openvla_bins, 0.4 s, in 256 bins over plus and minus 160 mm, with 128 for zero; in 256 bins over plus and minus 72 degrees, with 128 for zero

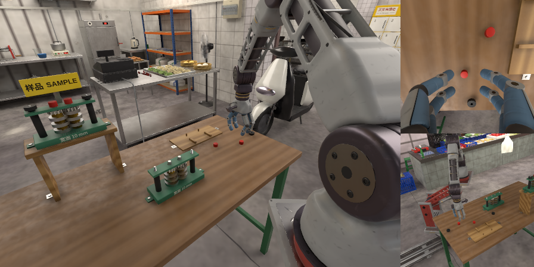R 185 -21 923, 2 87 49, -64 -36 68, 48, tips 19 -32 147, 18 32 147, -18 32 147, -18 -32 147. Base. Camera 516, -2 -87 -49

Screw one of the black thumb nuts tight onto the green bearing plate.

179 120 181 128 129 128 97 128 128 128 128 128 128 128 128 128 128 128 128 128 128 128
